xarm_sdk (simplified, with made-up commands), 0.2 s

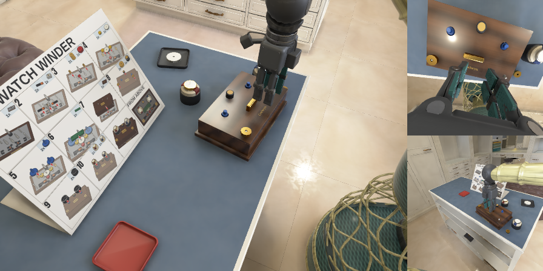R 616 -94 123, -1 0 -100, -53 -85 0, 40. Base. Camera 768 518 653, 0 -65 -76, -100 -4 3
arm.set_servo_cartesian([615.9, -94.2, 123.4, 180.0, 0.4, -32.1])
arm.set_gripper_position(306)
base.move(0.0, 0.0, 0.0)

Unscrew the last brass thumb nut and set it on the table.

arm.set_servo_cartesian([638.0, -55.8, 121.2, 180.6, 0.3, -58.1])
